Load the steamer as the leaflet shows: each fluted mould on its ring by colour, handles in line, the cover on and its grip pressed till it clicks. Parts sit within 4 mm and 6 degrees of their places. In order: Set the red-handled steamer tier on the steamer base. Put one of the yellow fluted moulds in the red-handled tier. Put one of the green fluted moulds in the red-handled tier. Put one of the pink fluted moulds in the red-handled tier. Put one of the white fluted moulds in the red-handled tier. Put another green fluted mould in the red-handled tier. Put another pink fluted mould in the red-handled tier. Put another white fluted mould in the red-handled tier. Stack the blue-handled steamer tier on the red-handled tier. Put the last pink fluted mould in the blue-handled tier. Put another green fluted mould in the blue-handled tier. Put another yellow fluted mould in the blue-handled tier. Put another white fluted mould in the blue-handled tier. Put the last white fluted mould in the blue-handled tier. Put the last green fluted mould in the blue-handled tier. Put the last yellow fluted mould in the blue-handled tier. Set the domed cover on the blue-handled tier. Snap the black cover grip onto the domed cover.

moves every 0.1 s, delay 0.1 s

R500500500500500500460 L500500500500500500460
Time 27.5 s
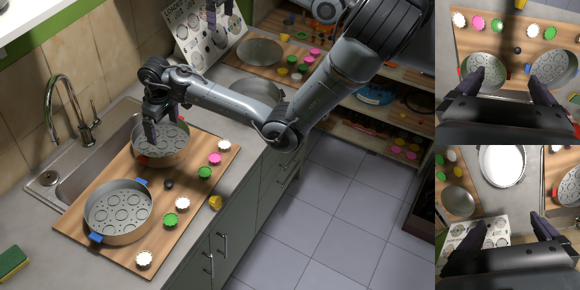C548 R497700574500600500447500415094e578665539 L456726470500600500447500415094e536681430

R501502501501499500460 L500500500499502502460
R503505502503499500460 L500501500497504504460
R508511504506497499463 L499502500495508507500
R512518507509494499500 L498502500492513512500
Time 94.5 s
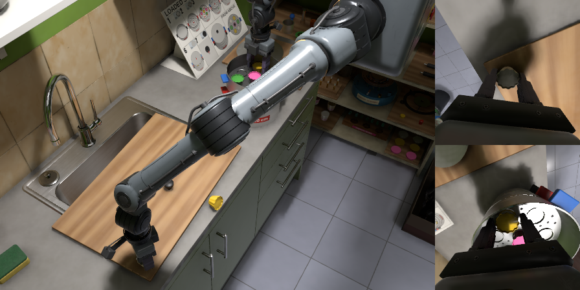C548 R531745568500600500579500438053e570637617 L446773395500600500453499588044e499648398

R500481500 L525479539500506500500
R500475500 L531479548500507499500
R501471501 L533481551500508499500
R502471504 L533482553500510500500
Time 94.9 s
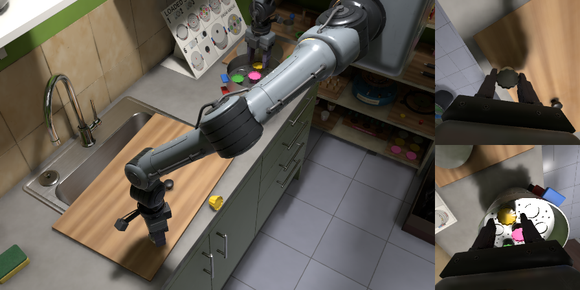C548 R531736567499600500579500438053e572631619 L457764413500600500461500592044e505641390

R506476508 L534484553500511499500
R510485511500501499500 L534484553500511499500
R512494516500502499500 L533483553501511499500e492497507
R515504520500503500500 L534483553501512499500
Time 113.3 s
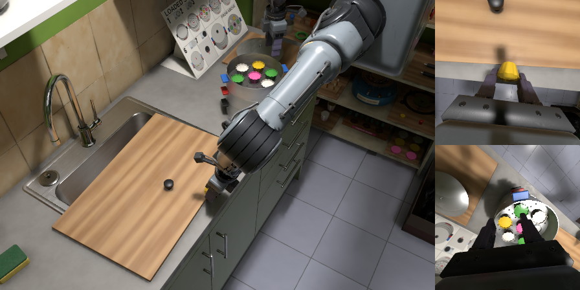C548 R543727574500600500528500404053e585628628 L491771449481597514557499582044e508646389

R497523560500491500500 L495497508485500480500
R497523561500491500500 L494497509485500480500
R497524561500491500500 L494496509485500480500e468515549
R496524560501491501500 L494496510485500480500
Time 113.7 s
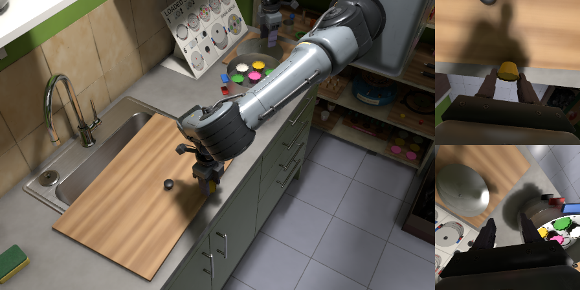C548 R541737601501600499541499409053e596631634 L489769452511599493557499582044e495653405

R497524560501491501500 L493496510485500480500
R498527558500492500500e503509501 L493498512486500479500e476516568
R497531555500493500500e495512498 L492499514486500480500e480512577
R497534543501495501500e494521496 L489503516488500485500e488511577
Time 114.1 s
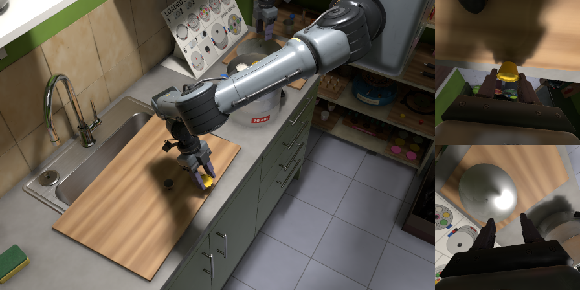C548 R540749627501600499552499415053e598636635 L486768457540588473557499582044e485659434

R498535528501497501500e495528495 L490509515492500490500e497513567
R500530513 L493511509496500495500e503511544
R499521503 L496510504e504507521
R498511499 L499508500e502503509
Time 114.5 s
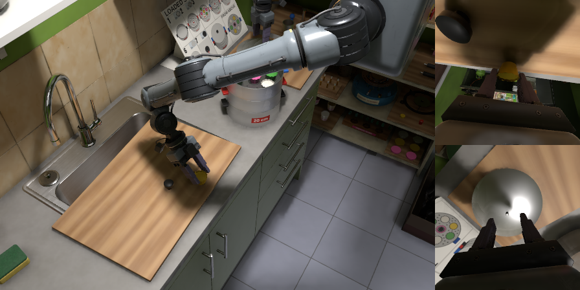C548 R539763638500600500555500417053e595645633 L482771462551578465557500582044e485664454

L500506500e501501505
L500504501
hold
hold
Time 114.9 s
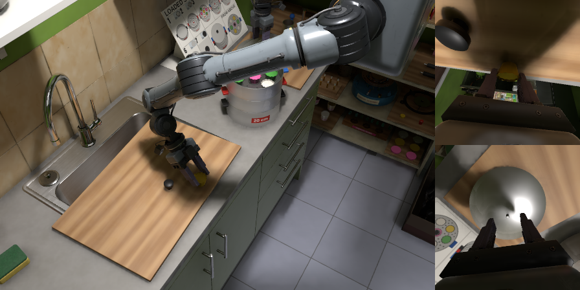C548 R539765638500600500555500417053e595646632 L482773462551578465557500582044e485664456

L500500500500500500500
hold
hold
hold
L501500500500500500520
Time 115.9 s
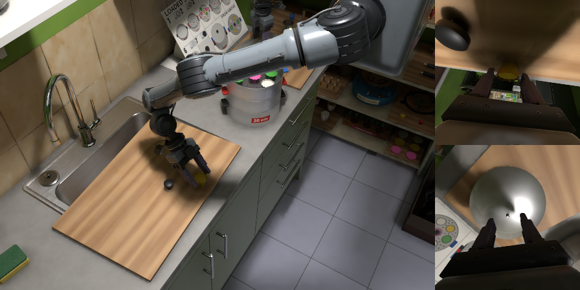C548 R539764638500600500555500417053e595646633 L482773462551578465557500582064e485664456

hold
L498498502500499500500
L495494504499496501500e497493505
L494491505496486503500e496490502
L496490505492473504500e497493495
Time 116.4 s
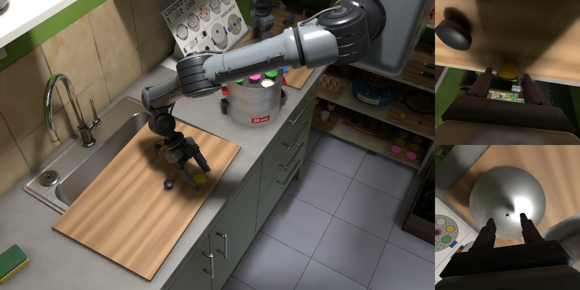C548 R539764638500600500555500417053e595646633 L481771463552578466552502585064e484661457

L499492503489465506500e497494483
L499494503489463508500e496490471
L499495502490464510500
L500495501490464512500
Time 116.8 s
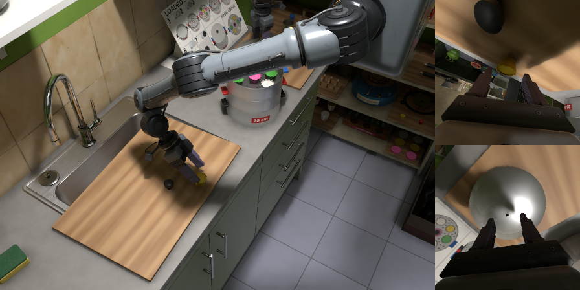C548 R539764638500600500555500417053e595646633 L480768465557580483502519598064e483658445

L501497500491464514500
L501499499492465515500
L501500498492465517500
L500500498492466519500
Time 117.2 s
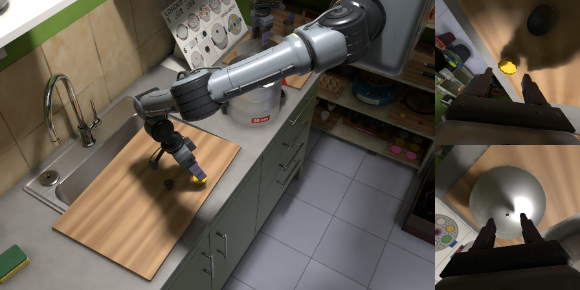C548 R539764638500600500555500417053e595646633 L480767465546589498453526584064e486655426

L500500496493466521500
L500501495493467522500
L500502495495473519500
L501503496497481515500
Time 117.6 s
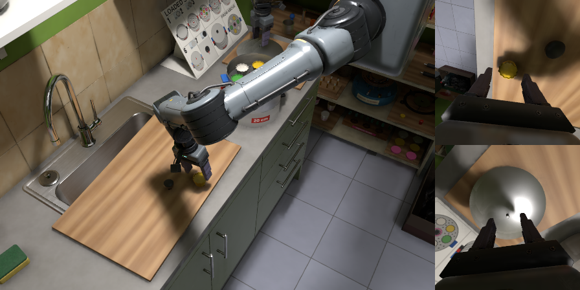C548 R539765638500600500555500417053e595646633 L480767463511599502409509541064e494652406

L501503496498489509500
hold
L500501500499499501500
hold
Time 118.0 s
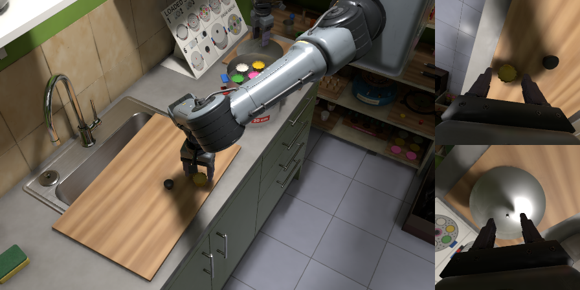C548 R539764638500600500555500417053e595646633 L480768462500600501404499528064e495652405

L500500500
hold
hold
hold
L500508500500500499489
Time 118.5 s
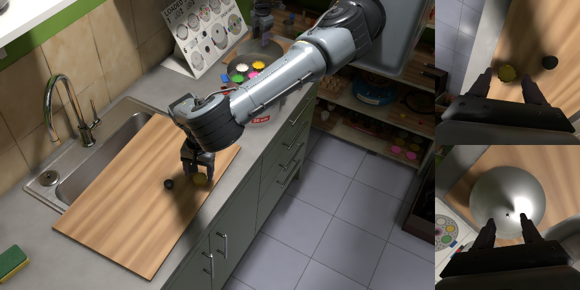C548 R539764638500600500555500417053e595646633 L480768462499600500404499527064e495653405

L500516500
L501517500
L501513500
L500508500
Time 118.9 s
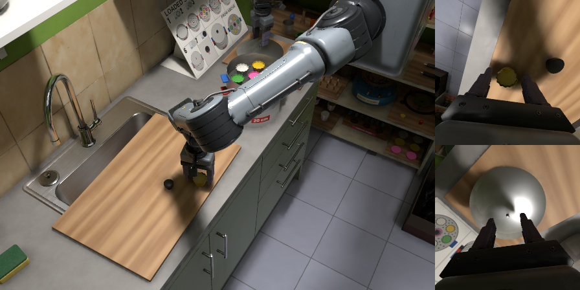C548 R539764638500600500555500417053e595646633 L480774462500600500404500527054e495656407

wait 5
L500500500500500500460
L500500500500500500460
L500500500500500500460
hold
hold
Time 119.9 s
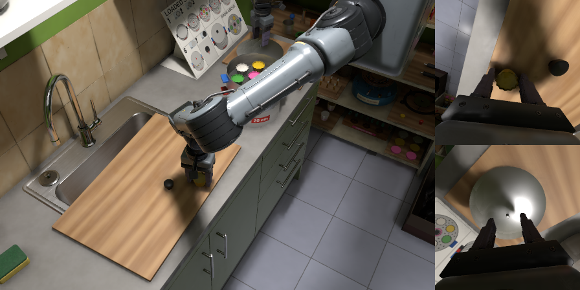C548 R539764638500600500555500417053e595646633 L480775462500600500404500527052e495656408

L500500500500500500460
L500500500500500500490
L500500500500500500490
L501495502500500500490
L504487506
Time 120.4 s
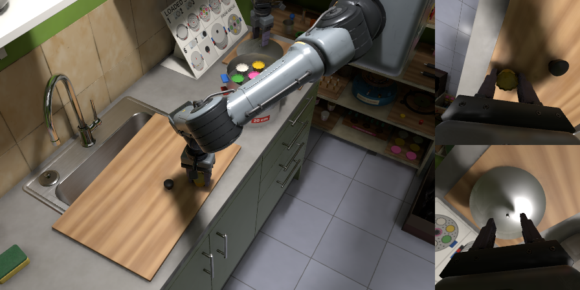C548 R539764638500600500555500417053e595646633 L481775462500600500404500527044e495656407

L510477517
L518468532
L524463544e487495520
L527463549e483497530
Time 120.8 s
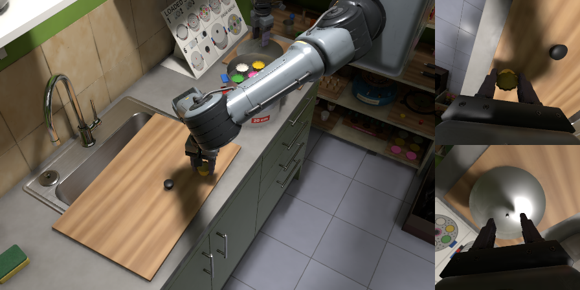C548 R539765638500600500555500417053e595646633 L487763472500600500404500527044e492654411

L528465550e482499537
L530465551e482500545
L530465552e480489556
L529465552e479472564
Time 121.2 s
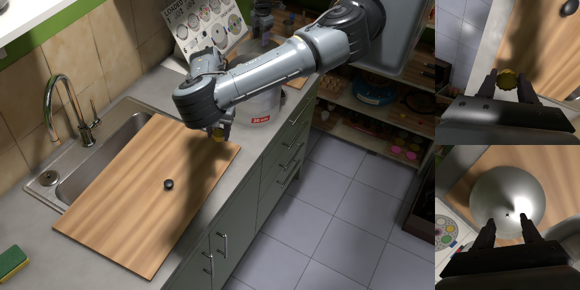C548 R539765638500600500555500417053e595646633 L499747495500600500404500527044e483652431

L529465552e483459570
L529465551e491452571
Re500499500 L529466551e501452570
L529469550e508463562
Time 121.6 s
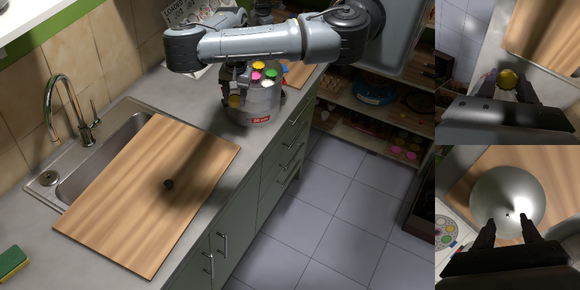C548 R539764638500600500555500417053e595646632 L512732517500600500404500528044e480632463

L527481545e513474554
L522498537e514488545
L514510525e509503528
L506516511e505510514
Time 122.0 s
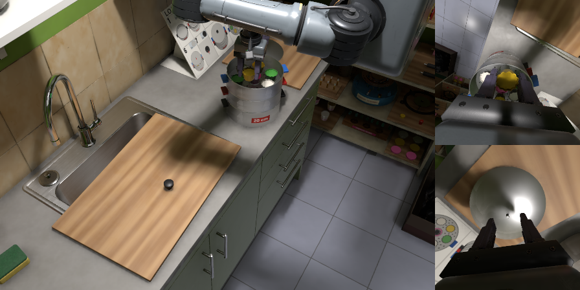C548 R539764638500600500555500417053e595646633 L523726536500600499404500527044e485626483

L501512502e500508502
L500505500
hold
hold
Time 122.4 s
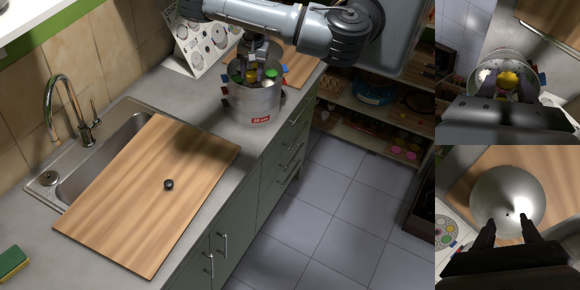C548 R539765638500600500555500417053e595646633 L523731537500600500404500527044e485629484

hold
hold
R501503501500500500469 L499506500
R501506501 L499513500
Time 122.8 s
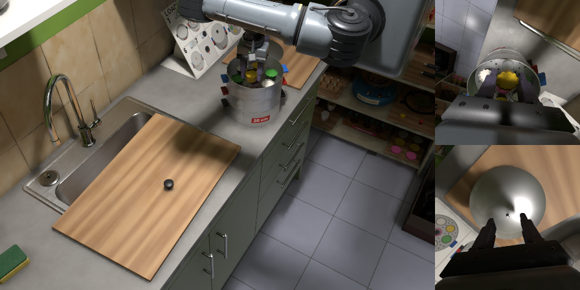C548 R539765638500600500555500417053e595646633 L523732537500600500404500527044e485629484

R501510500 L500522501
R500512500 L500527501501501501500
R500510501 L500524500
R500507500 L500517500500500500500
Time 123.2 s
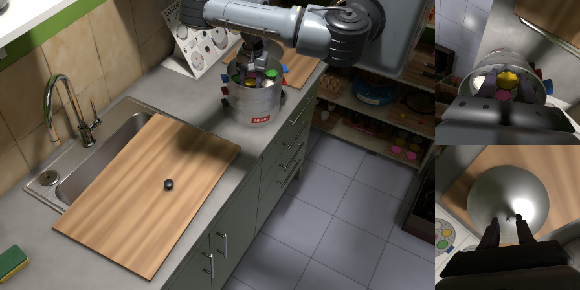C548 R539770638500600500555500417022e594649632 L523742537499600500404499528044e486636485

R500504500 L500511500
R500503501 L500507500
R500502500
L500501500
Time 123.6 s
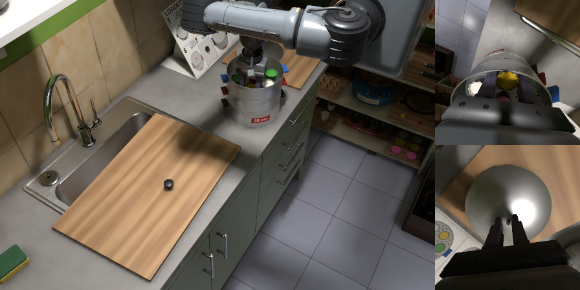C548 R539771638500600500555500417022e593650631 L523745537500600500404500528044e486639486

hold
hold
L500500500
hold
hold
hold
R500500500500500500478 L500500500500500500510
L500500500500500500509
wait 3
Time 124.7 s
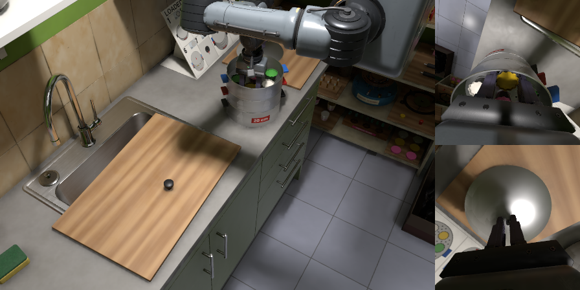C548 R539771638500600500555500417008e594650631 L523745537500600500404500528053e486639486

hold
R500496500 L500497500
R500487500 L500489500
R499473500 L499478499
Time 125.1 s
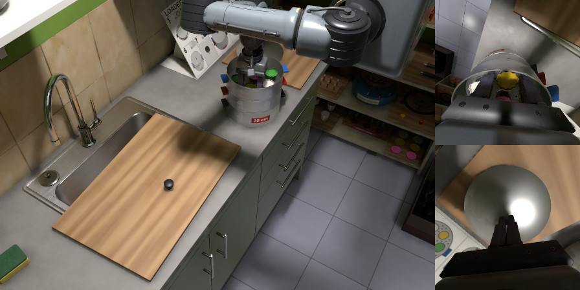C548 R540769638500600500555500417007e594649632 L523743537500600500404500528053e486637485

R498454497 L496465496
R498441492 L489464488
R497436486e514464507 L478480475e489480466
R497439476 L469499463
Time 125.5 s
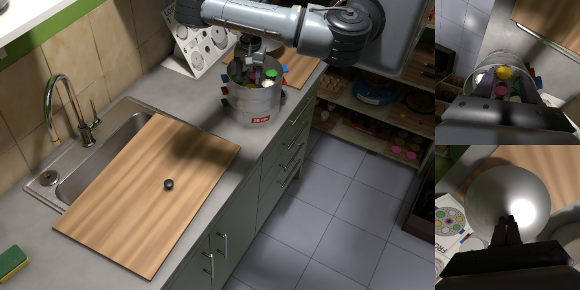C548 R539745635499600501555501417007e601635636 L518731531500600500404500528053e483628476

R495445464e504471501 L463512457
R493455454e494477497 L461520454
R491468444e484484493 L460523453
R490480436e476491490 L460523453
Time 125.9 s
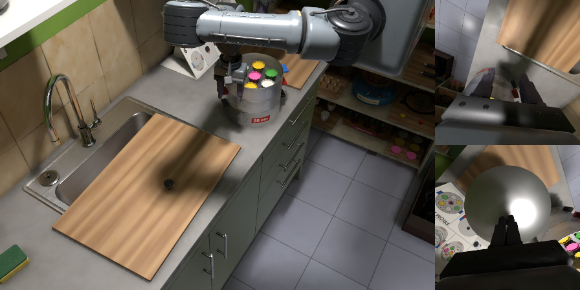C548 R536725616499600501555501417007e600625635 L501738512500600500404500528053e479630453

R490487433e470494487 L460522453
R490488433 L459521454
R490488433e461489477 L460522454e510516451
R490489434e458485472 L460522454e512523453
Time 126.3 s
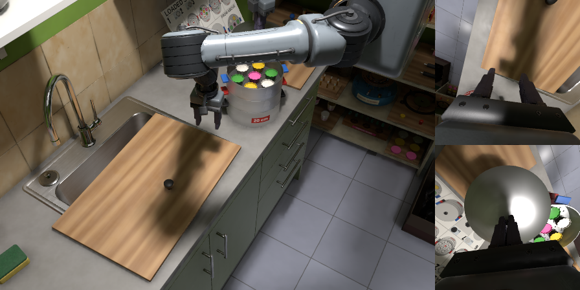C548 R532720586500600501555501417007e585622628 L483748491500600500404500528053e481635431

R490491434e459490469 L460523453
R491496437e461498467 L460523453
R492503447 L461522455
R494510461 L463522458e508513484
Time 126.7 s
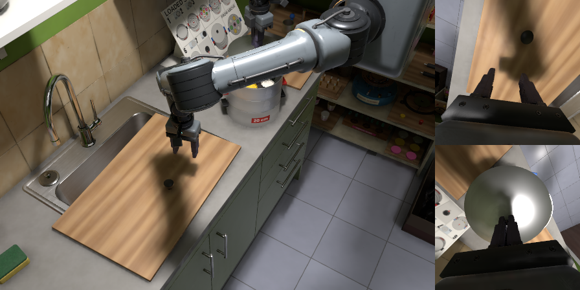C548 R528718559500600501555501417007e567620613 L465758470500600500404500528053e486641417

R498514480 L470523465
R499512495 L479522475
R500507501 L488518488
L496513497
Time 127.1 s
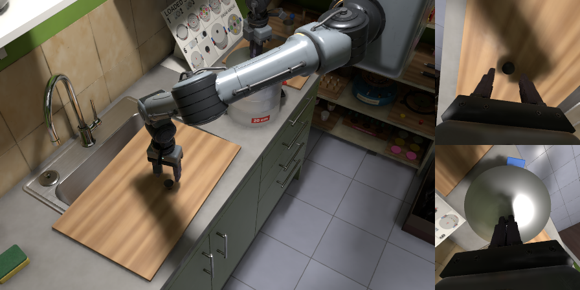C548 R527723554500600500555500417007e564624610 L456767458500600500404500528053e488646416

R500499500
L500501500
hold
hold
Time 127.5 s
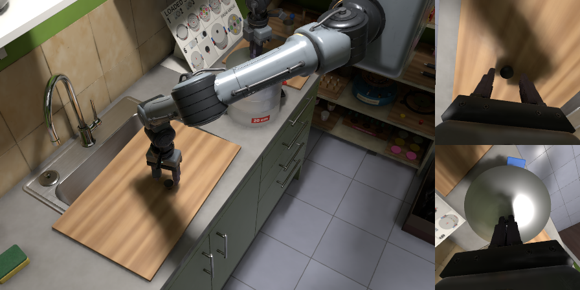C548 R527723554500600500555500417007e564624610 L455769458500600500404500528053e487647416

R501506500 L501503501500500500491
R501511499 L501508501
R501511499 L502513500
R501509500 L501514500
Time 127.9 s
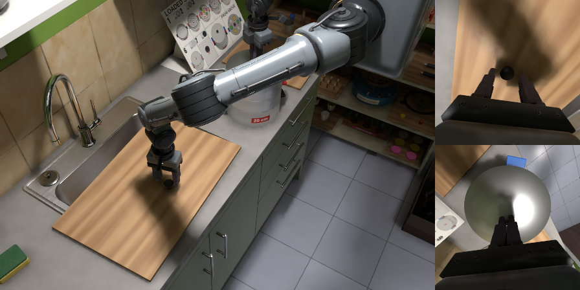C548 R528727553500600500555500417007e563627609 L456772458500600500404500528044e487648418

R500507500 L500512500
R500506500 L500507500
L500503500
hold
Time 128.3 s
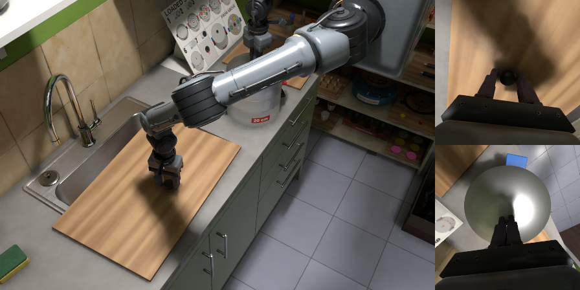C548 R528729553500600500555500417007e563628609 L456776458500600500404500528044e487651419

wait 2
R500501500499500500515 L500500500500500500460
L500500500500500500460
R500501500500500500500 L500500500500500500460
L500500500500500500461
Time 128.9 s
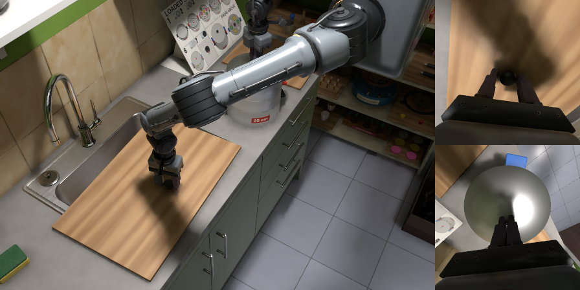C548 R528729553500600499555500417008e563628610 L456776458500600500404500528032e487651419

R500500500
hold
R501496502 L503497504
R503489505 L508493510
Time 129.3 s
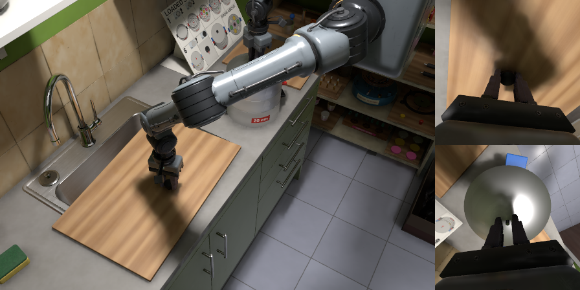C548 R528729554500600500555500417022e563628610 L456776459500600500404500528030e487650419

R510486517e514487514 L515485522
R521489535e528487527 L525476535
R530493549e543490539 L533471544
R535495555e553493541 L536469547
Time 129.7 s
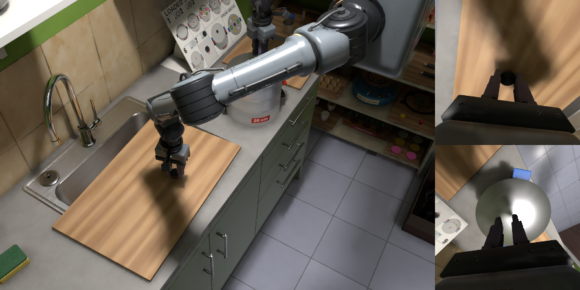C548 R534724564500600500555500417022e575623621 L465767470499600500404499528030e486647420

R536497558e558495537 L536468547
R536498558e562496532 L536467547
R534498554e559498524 L536467548
R530498547e553500517 L536468547
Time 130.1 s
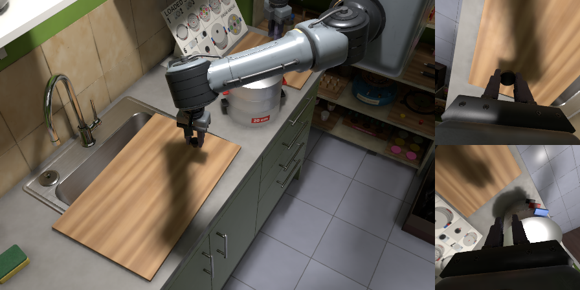C548 R550723590500600499555500417022e602621636 L481753492499600500404499528030e482643431

R523498536e542500511 L535467547
R515499524 L535467547
R508500512 L536468547e496487549
R502500504e504500501 L536467548e500476556
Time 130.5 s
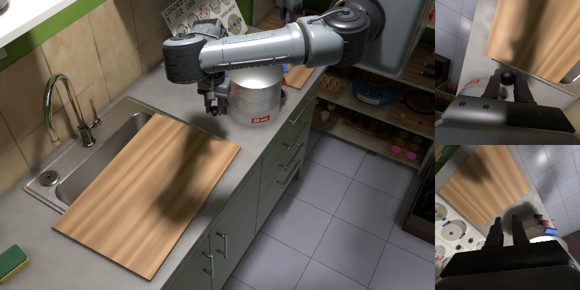C548 R559722604500600499555500417022e616622639 L497738512500600500404500528030e479639451

Re499500500 L536467548e505465560
L536467547e511465559
R500500500 L536468547e516466555
L536469547e521468552
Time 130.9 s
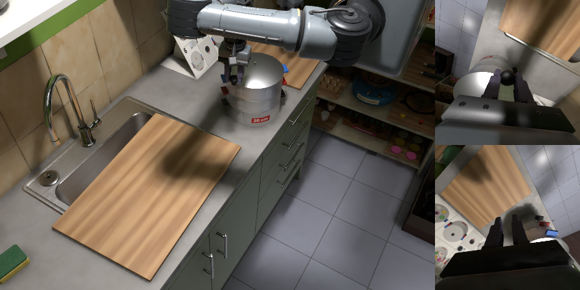C548 R559722604500600500555500417022e616622639 L513723534500600500404500528030e483624477

L534475544e525470548
L529487539e525481542
L520499527
L510509512
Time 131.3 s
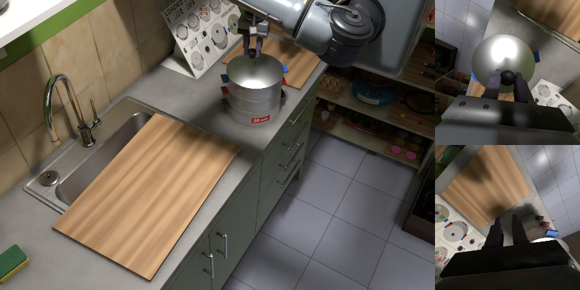C548 R559722604500600500555500417022e616622639 L525715550500600500404500528030e492615493

L502511503
hold
L500501500
hold
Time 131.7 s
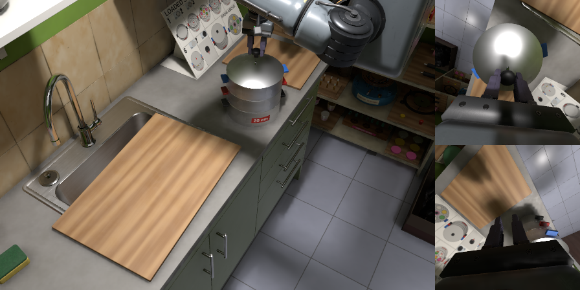C548 R559722604500600500555500417022e616622639 L528718554500600500404500528030e493618496

hold
hold
R503496506 L500499500490500501500e517492521
R508492512 L500498499479499503500e537483542
R513487520 L500497500473499504500e554482553
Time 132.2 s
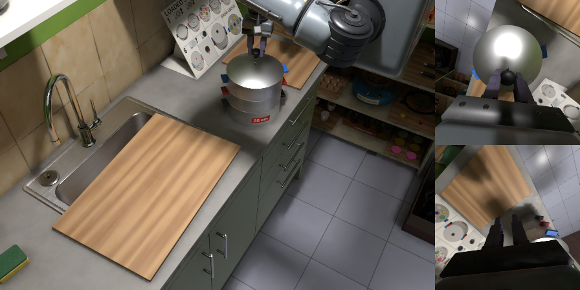C548 R560721606500600500555500417022e619621639 L528718553499599489404502528030e501614505

R514485522 L499497498472499504500
R511488519 L500498499479499503500e548505538
R507493512 L501500500488499502500
R503497504 Le515500509
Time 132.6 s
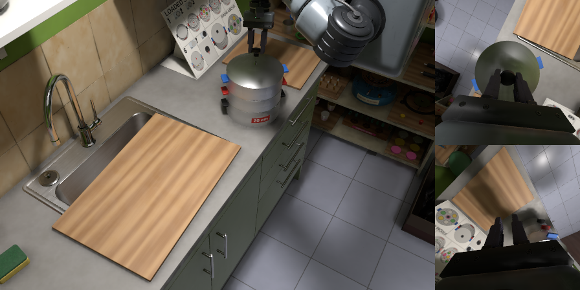C548 R565715615500600500555500417022e629621640 L528717553495590456403507525030e521614522

R501499501 L499501500499500500500
hold
hold
L500506500
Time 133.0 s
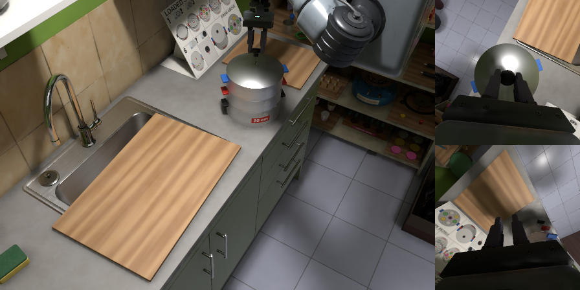C548 R566715615500600500555500417022e630621640 L527717553495589454403507524030e523614523

L500512500
L500512500
L500510499
L500506499501500499500
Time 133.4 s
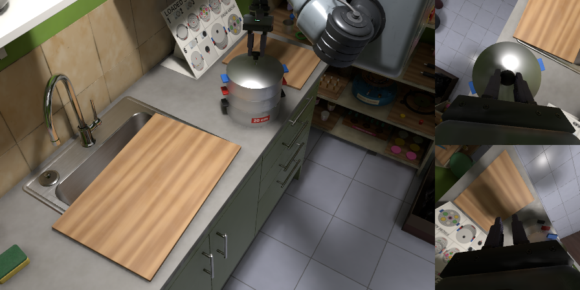C548 R566715615500600500555500417022e630621640 L527721553495588454403507524030e523617524

L500502499
L500500500500500500500
hold
hold
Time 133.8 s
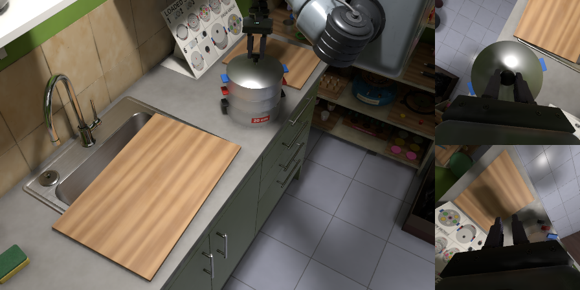C548 R566715615500600500555500417022e630621640 L528723553495589454403507524030e522618524

hold
L499502500
L499505500
L500506500e497509500
